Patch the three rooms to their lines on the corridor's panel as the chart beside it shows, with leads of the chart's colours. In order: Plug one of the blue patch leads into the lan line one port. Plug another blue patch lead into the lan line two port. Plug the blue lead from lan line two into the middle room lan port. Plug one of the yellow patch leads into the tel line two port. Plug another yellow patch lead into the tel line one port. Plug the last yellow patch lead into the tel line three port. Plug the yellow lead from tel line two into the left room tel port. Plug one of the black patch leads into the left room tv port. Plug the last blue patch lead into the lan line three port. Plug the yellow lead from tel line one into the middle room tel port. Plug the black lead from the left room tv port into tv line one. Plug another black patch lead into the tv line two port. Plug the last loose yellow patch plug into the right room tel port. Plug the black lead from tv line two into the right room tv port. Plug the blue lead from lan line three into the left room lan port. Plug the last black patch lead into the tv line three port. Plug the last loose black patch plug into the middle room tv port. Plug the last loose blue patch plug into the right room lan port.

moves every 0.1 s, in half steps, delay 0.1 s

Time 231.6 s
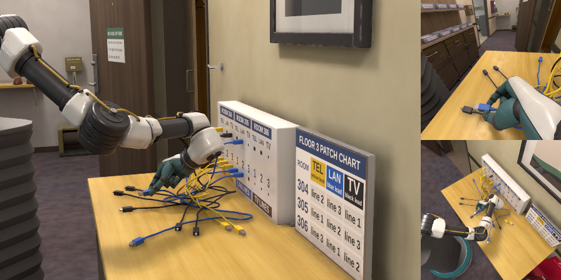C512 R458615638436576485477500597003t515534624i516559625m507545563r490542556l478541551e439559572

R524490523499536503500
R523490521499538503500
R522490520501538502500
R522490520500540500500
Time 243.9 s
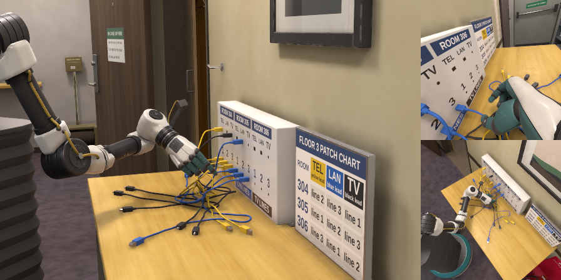C512 R499604646569571517525499403016t515525624i515569625m506544574r490540566l479539559e408584605

R511488479494472520500
R510490478492472521500
R511492477489470521500
R512492478488470519500
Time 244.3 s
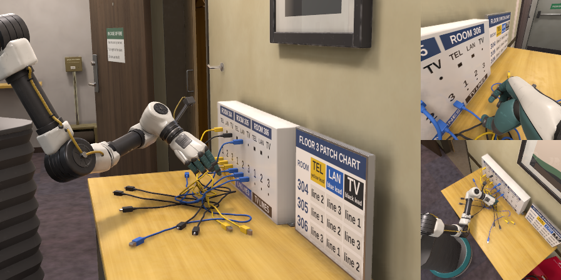C512 R501603642553581525544499410016t515525624i515569625m506544574r490540566l479539559e413583595

R512494478488470519500
R514494477487470520500
R513494475485472518500
R513494475484472517500
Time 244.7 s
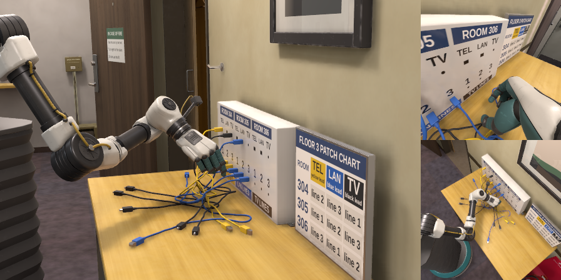C512 R504603638536589527562499422016t515525624i515569625m506544574r490540566l479539559e420578584

R513494475484470517500
R515496474483470518500
R515496474482470516500
R515496474481470514500
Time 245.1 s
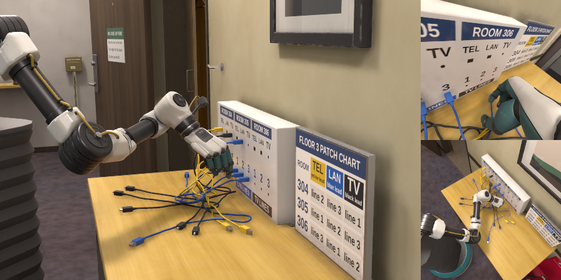C512 R506603632519596522577499437016t515525624i515569625m506544574r490540566l479539559e428571575

R513496475481472512500
R513498475481472512500
R513500475479470511500
R513498475477470509500
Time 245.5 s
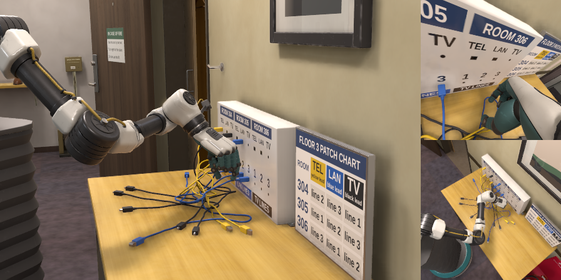C512 R509603626507599511589499454016t515525624i515569625m506544574r490540566l479539559e433563568

R513500475479472508500
R512500474479472508500
R512500474478472506500
R512500474477470505500
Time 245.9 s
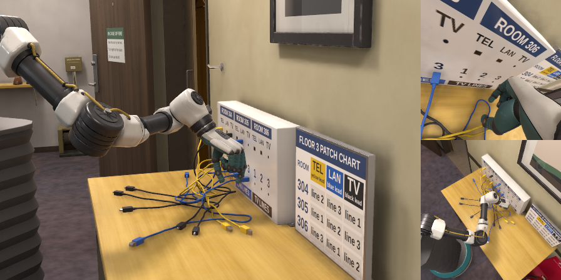C512 R512604620500600497597499474016t515525624i515569625m506544574r490540566l479539559e437558564

R512502474476470503500
R512502474478470502500
R511502472478472502500
R510504470477472500500
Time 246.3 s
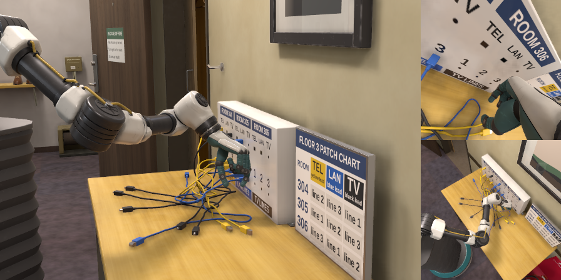C512 R515605614500598480600499495016t515525624i515569625m506544574r490540566l479539559e438555562

R508506471476472499500
R508506471477470498500
R508506471477470498500
R507506470478470495500
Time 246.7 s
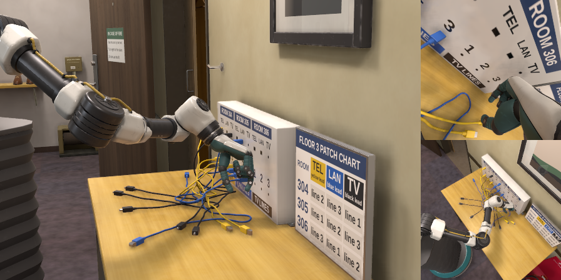C512 R518606606507593463598500519016t515525624i515569625m506544574r490540566l479539559e438551557

R504508469478470495500
R503510467477470493500
R505512466479472492500
R504514465480472491500
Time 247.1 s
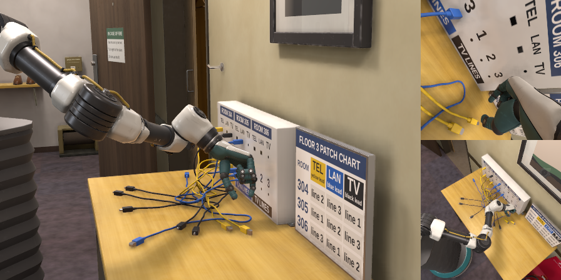C512 R519608600519586453593500536016t515525624i515569625m506544574r490540566l479539559e438547553

R503516463483474492500
R498520463486480492500
R495520465490488495500
R493522469
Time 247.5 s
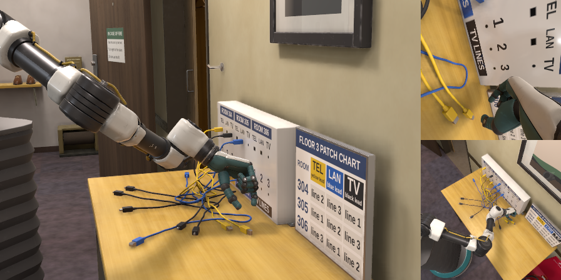C512 R520612592531579447586500551016t515525624i515569625m506544574r490540566l479539559e438541547

R494516478
hold
hold
hold
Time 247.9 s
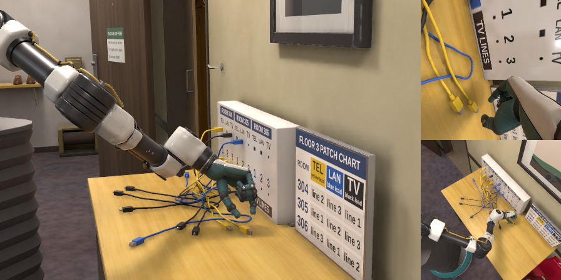C512 R520616588532578447586500552016t515525624i515569625m506544574r490540566l479539559e436541545

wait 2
R499498503
hold
R499496503
hold
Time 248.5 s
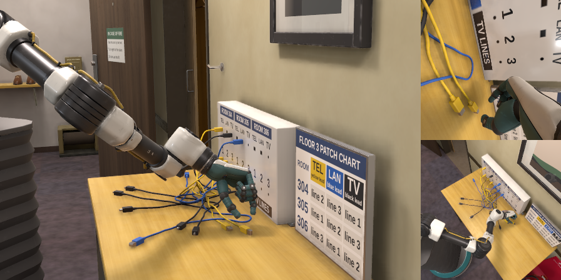C512 R520616588532578447586500552016t515525624i515569625m506544574r490540566l479539559e436542546

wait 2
R494516499
R491534496
R488542496501500502500
R490532499
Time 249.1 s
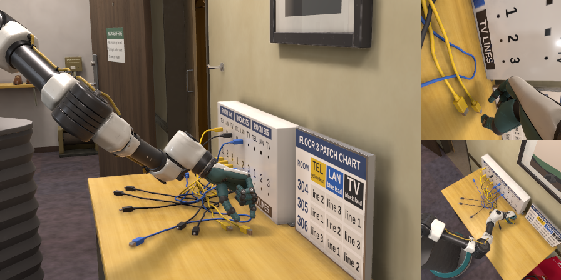C512 R519619588532578447586500552016t515525624i515569625m506544574r490540566l479539559e433547546

R493520500
R494508499
R493498497
R491492496
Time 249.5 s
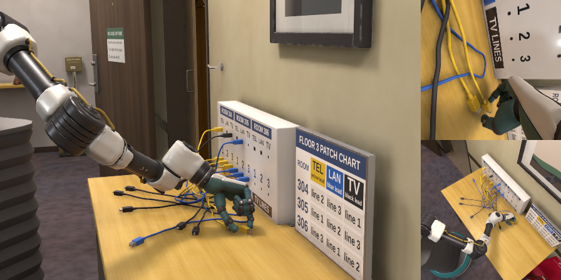C512 R518625587532579447585500552016t515525624i515569625m506544574r490540566l479539559e429553548

R488488496
R487488494
R486490492
R484492493
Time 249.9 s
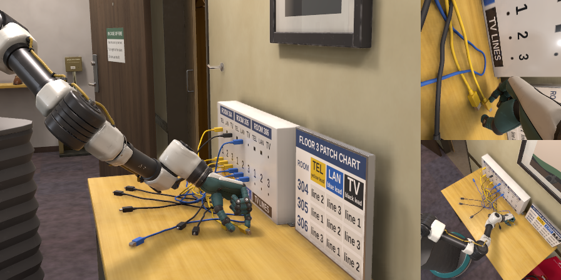C512 R516623586532579447585500552016t515525624i515569625m506544574r490540566l479539559e431549545

R492500498
R503506505
R510510508
R510512508
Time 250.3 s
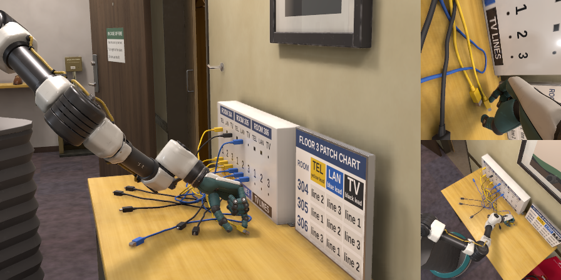C512 R515624585532579447585500552017t515525624i515569625m506544574r490540566l479539559e430548544

R505510504
hold
hold
R500498507488504491500t500503500i500497500
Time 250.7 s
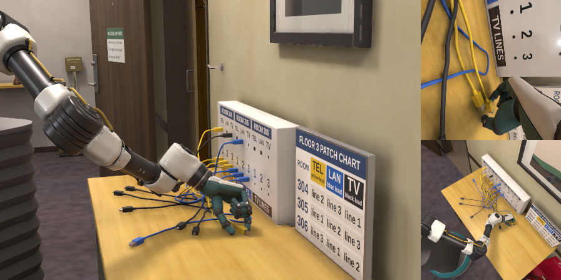C512 R516626586532579447586500552016t515525624i515569625m506544574r490540566l479539559e429553546

R501500513474510485500t501508499i501492499m500500499r500500499
R501502521468512482500t502520494i503481494m500500497r500500497l500501498
R501500521469510484500t503531488i505470488l501500497
R500500514479506489500t499494502i499506502m500500502r500500501l500500501
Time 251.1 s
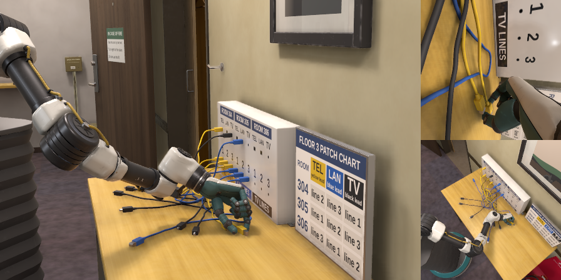C512 R517626587534568435588500547003t516534623i516560623m506544573r490540565l479539559e424565555

Rt499490503i498509503m500500502l500500502
Rt500489503i498510503m500500502l500500502
Rt500495501i499505501
Rt500500499i500500499
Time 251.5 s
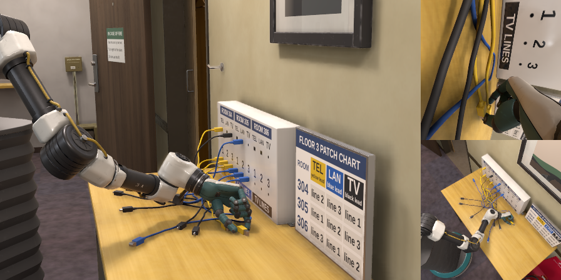C512 R517626589535560429589500545013t515527625i515566626m507544574r490540566l479539559e421570562

Rt500502499i500498499
Rt500507500i500494500
R498496501500506500500i501491500
R498496501500510500500t500503499i500497499
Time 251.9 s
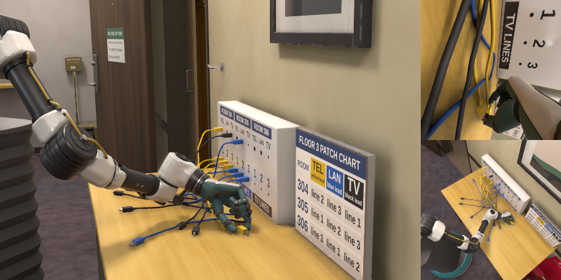C512 R517626589535560429590500545008t515530625i515564626m507544574r490540566l479539559e421570561

R499496503500508500500t501512496i502488496m500500498r500500499l500500499
R499496503t500504499i500496499m499500500r500500501l501500500
R499488503t501513496i502487496m500500498r500500498l500500499
R497478502t503523492i504478491m500500497r500500497l501500497
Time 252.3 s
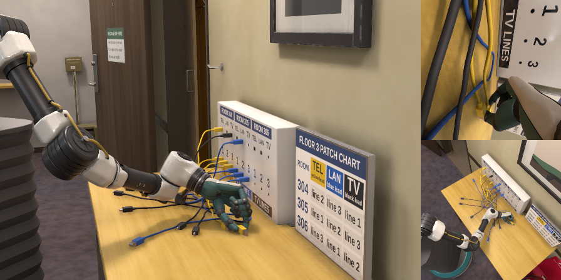C512 R517626589532561427591500540002t515534624i516558625m506544573r490540566l479539559e422571564

R497466502t503526489i505475488
R497458507m500500497r500500497
R496458509m500500497r500500497l500500498
R496464512m500500497l500500498
